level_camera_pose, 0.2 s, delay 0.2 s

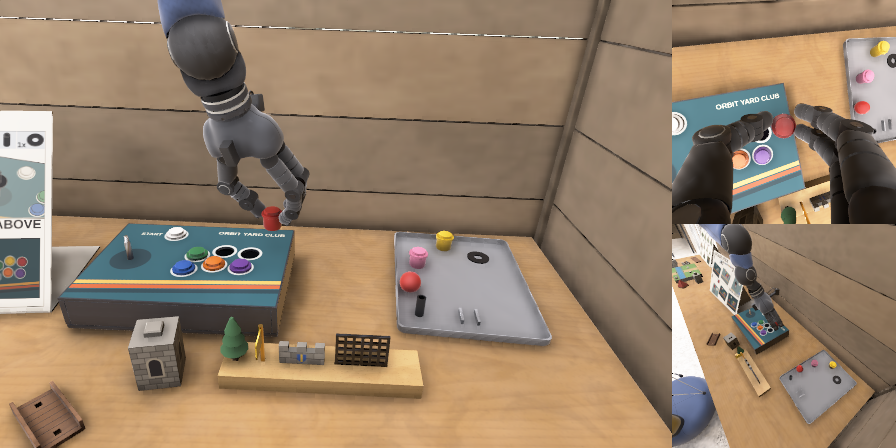R -91 308 637, 23 93 30, 95 -15 -29, 27, tips 0 -26 177, 15 23 177, -15 25 178. Base. Camera 443, 1 47 88, 100 -3 0
R477577409523593530595485471027t500500500i500500500m500500500 B500500500

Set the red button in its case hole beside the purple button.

R468582406521593531596485477026t500501499i500501500m500498499
